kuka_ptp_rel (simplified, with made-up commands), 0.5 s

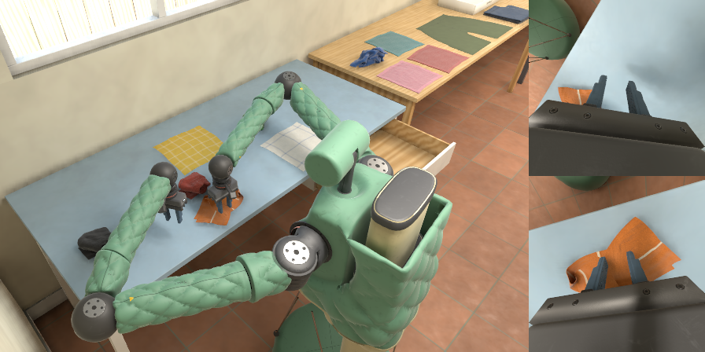R joints 105 22 -100 126 -81 79 -71, 518 78 833, 0 -1 -100, 13 99 -1, 35. L joints 104 65 -92 130 101 -94 -2, 574 280 901, -1 -1 -100, 93 38 -1, 36. Torso joints 459. Base. Camera -353 895 2031, 48 -58 -66, -78 -63 -1

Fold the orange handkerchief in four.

R: PTP_REL {A1 -1.01, A2 -0.03, A3 -0.70, A4 0.16, A5 -1.44, A6 -0.62, A7 0.37}
L: PTP_REL {A1 -0.03, A2 0.06, A3 0.00, A4 0.00, A5 -0.04, A6 0.02, A7 -0.06}
